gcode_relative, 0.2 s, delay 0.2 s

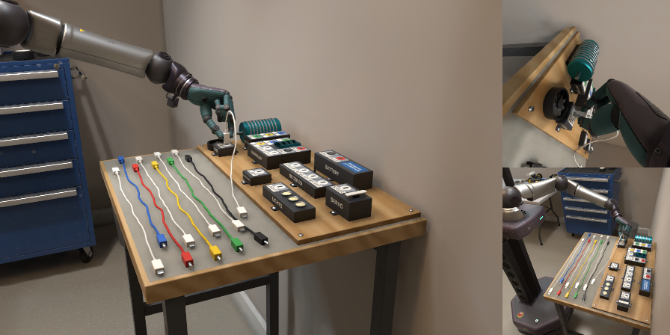R 634 200 879, 1 -72 -70, 100 -5 6, 2, tips 15 34 124, 17 57 126, 7 45 62, -10 43 56, -22 42 51. Base. Camera 265 -842 1190, 36 87 -34, 92 -39 -2

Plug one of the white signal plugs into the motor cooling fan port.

G91 G1 X-0.3 Y0.4 Z0.3 A0.1 B0.1 C0.2 S8.9
M100 (thumb) 0.7 -4.8 -0.2
M100 (index) -0.3 4.5 0.3
